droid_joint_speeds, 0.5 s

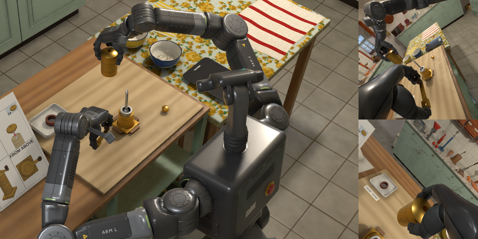R joints 121 30 -88 83 84 -77 41, 590 -102 277, 1 0 -100, 97 26 1, 47, tips 15 15 125, 24 77 126, 6 76 126, -10 42 57, -21 41 52. L joints 90 60 -52 117 113 -71 -13, 403 138 240, 6 -20 -98, -29 93 -21, 68, tips 17 -6 124, 24 -93 125, 6 -85 125, -10 -43 56, -22 -42 51. Torso joints 197. Base. Camera -418 1008 1571, 37 -58 -72, -78 -61 9

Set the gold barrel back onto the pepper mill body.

[-0.03, 0.26, -0.04, 0.73, -0.12, 0.00, 0.48, 0.67, 0.000, 0.000, 0.000, 0.000, 0.000, 0.000, 0.000, 0.000, 0.000, 0.000, 0.000, 0.000, 0.000, 0.000, 0.000, 0.01, 0.00, 0.00, -0.01, 0.00, -0.01, 0.00, 0.44, 0.000, 0.000, 0.000, 0.000, 0.000, 0.000, 0.000, 0.000, 0.000, 0.000, 0.000, 0.000, 0.000, 0.000, 0.000, -0.002, 0.000, 0.000, 0.000]
